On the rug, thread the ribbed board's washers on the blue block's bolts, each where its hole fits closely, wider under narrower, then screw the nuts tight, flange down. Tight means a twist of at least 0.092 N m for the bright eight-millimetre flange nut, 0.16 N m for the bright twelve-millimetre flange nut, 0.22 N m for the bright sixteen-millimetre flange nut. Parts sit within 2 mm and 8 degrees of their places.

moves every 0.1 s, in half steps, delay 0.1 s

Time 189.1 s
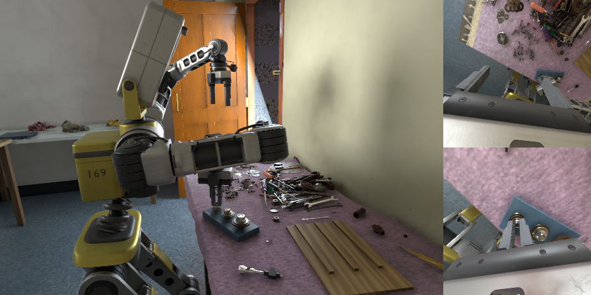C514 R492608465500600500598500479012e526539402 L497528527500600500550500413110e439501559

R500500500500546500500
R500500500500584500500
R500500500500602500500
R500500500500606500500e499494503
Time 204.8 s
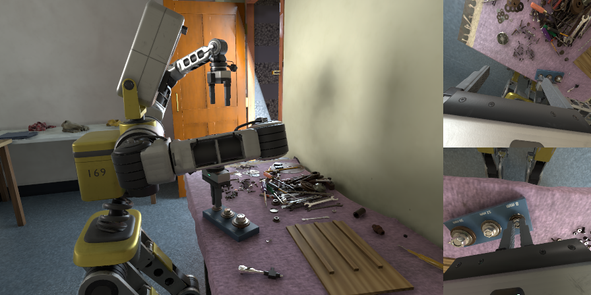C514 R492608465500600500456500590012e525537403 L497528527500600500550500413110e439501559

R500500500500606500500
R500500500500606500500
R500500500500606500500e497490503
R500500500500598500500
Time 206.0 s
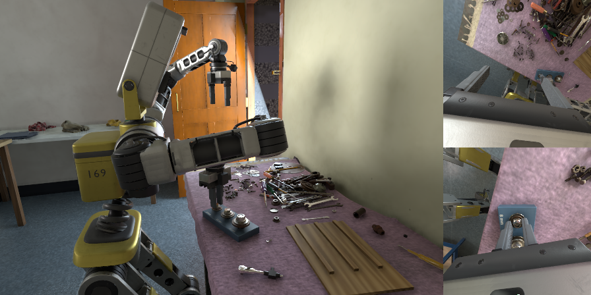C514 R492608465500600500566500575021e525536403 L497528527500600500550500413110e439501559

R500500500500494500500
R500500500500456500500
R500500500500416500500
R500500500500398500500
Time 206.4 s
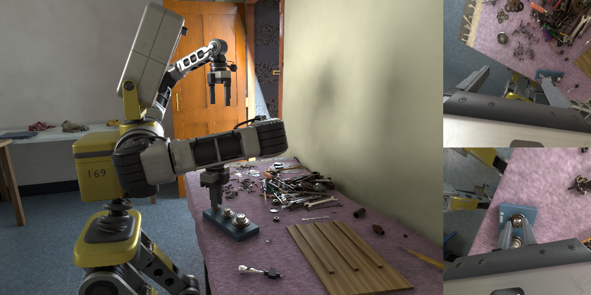C514 R492608465500600500547500588021e525536403 L497528527500600500550500413110e439501559

R500500500500394500500
R500500500500394500500
R500500500500394500500
R500500500500394500500
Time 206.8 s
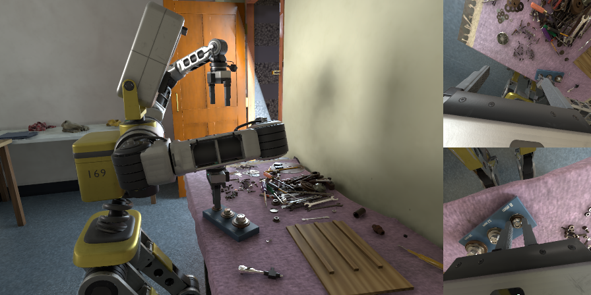C514 R492608465500600500469500595021e525537403 L497528527500600500550500413110e439501559

R500500500500394500500
R500500500500394500500e499496503
R500500500500394500500
R500500500500394500500
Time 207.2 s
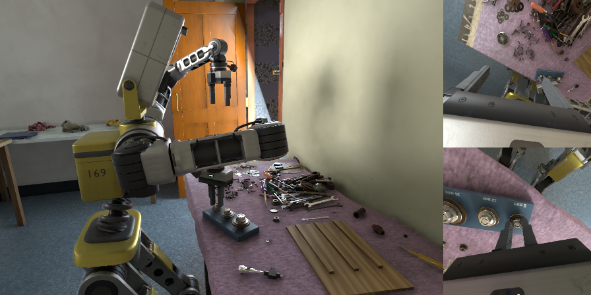C514 R492608465500600500410500544021e525538403 L497528527500600500550500413110e439501559

R500500500500396500500
R500500500500396500500
R500500500500394500500
R500500500500394500500
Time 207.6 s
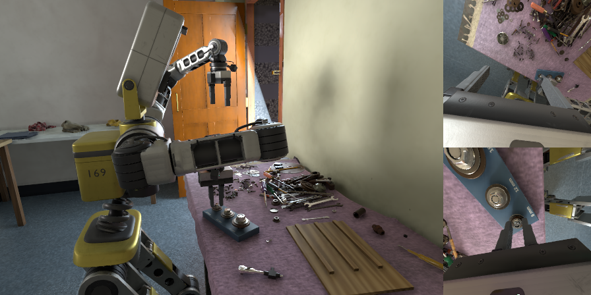C514 R492608465500600500406500466021e526538403 L497528527500600500550500413110e439501559

R500500500500394500500
R500500500500394500500
R500500500500394500500e500496500
R500500500500394500500
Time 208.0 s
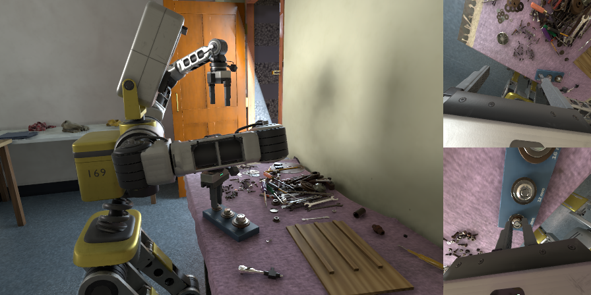C514 R492608465500600500460500408021e526539403 L497528527500600500550500413110e439501559

R500500500500394500500
R500500500500394500500
R500500500500394500500
R500500500500394500500
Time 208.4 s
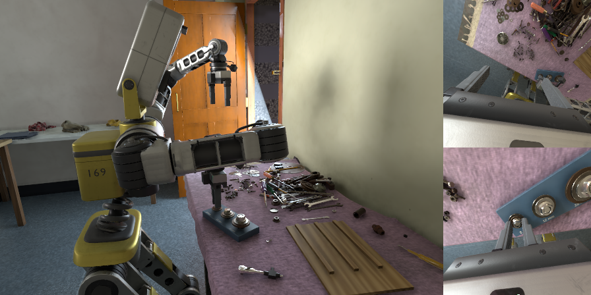C514 R492608465500600500538500408021e526539403 L497528527500600500550500413110e439501559

R500500500498396501500
R500500500498396501500
R500500500500402500500
R500500500500438500500
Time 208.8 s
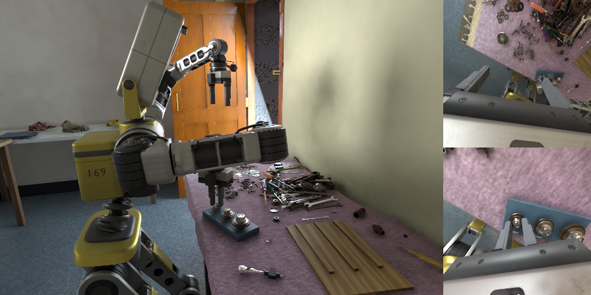C514 R492608465500600500593500463021e526539403 L497528527500600500550500413110e439501559

R500500500500478500500
hold
R500500500500500500479
hold
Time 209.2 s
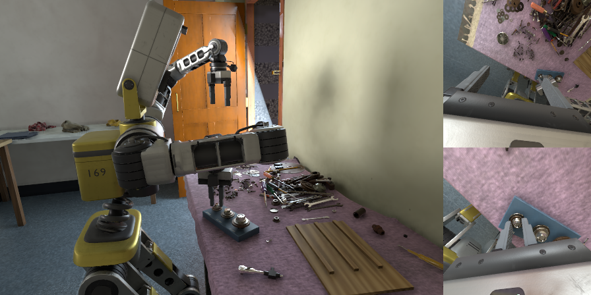C514 R492608465500600500598500480021e526540403 L497528527500600500550500413110e439501559

hold
hold
R500500500500508500500
R500500500500546500500e500494500
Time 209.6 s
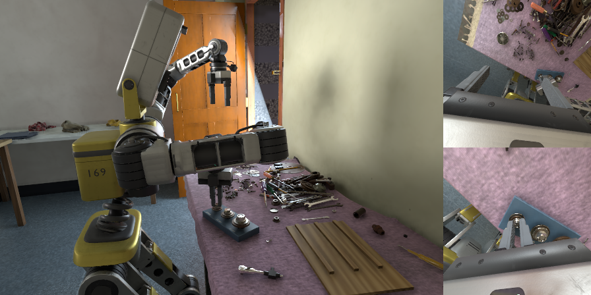C514 R492608465500600500598500480012e526540403 L497528527500600500550500413110e439501559

R500500500500588500500
R500500500500604500500
R500500500500606500500
R500500500500608500500
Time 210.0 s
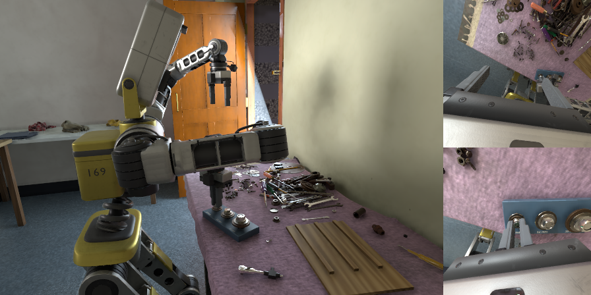C514 R492608465500600500566500425012e526539403 L497528527500600500550500413110e439500559

R500500500500608500500e498492501
R500500500500608500500
R500500500500608500500
R500500500500608500500
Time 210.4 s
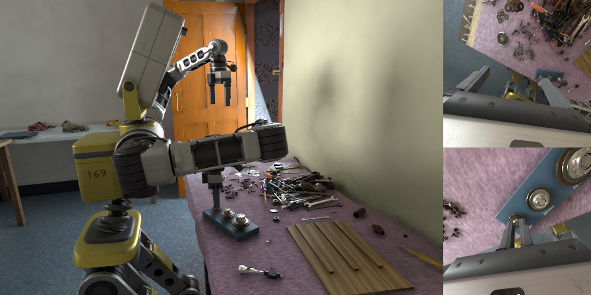C514 R492608465500600500490500400012e526538403 L497528528500600500550500413110e439501559

R500500500500608500500
R500500500500608500500
R500500500500608500500
R500500500500608500500
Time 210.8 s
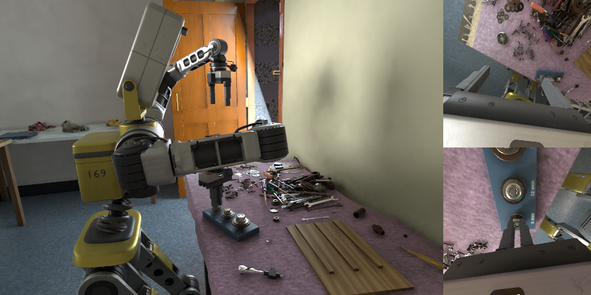C514 R492609465500600500420500439012e526538403 L497528527500600500550500413110e439501559

R500500500500608500500
R500500500500608500500
R500500500500608500500e499492503
R500500500500608500500
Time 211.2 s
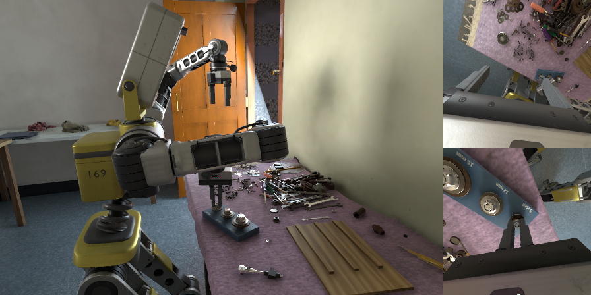C514 R492609465500600500401500517012e526539403 L497528527500600500550500413110e439501559

R500500500500608500500
R500500500500608500500
R500500500498608501500
R500500500498608501500
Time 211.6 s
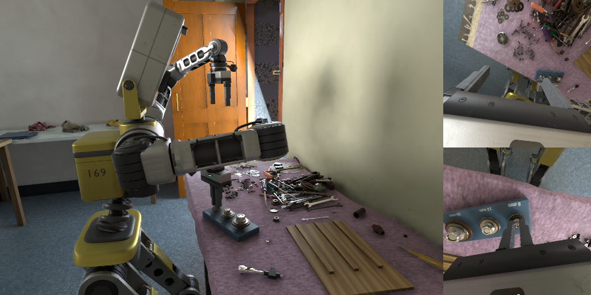C514 R492609465500600500437500578012e526538403 L497528527500600500550500413110e439501559

R500500500500608500500
R500500500500608500500e497490503
R500500500500604500500
R500500500500586500500
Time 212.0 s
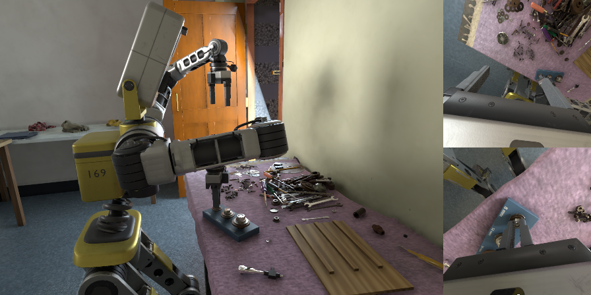C514 R492609465500600500524500597012e525537403 L497529527500600500550500413110e439501559

R500500500500562500500
R500500500500534500500
hold
R500500500500504500500
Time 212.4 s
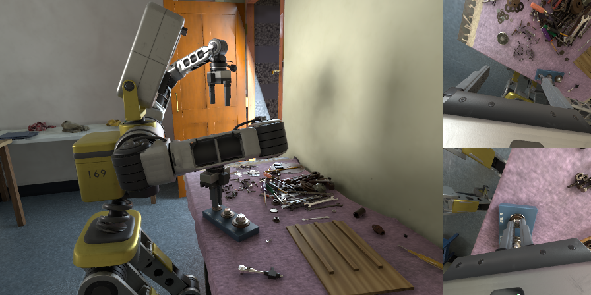C514 R492609465500600500558500581012e525536403 L497528527500600500550500413110e439501559

hold
hold
R500500500500502500511
hold
hold
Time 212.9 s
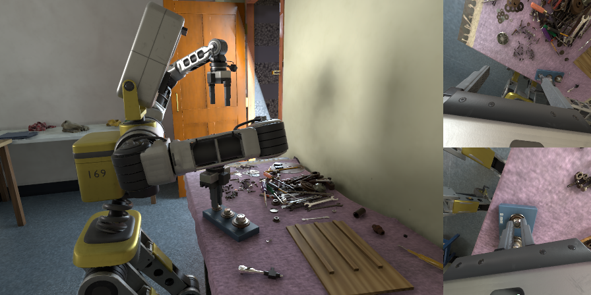C514 R492609465500600500559500581023e525536403 L497528527500600500550500413110e439501559

hold
R500498500
R500482500
R499462498500500500537
R494442491
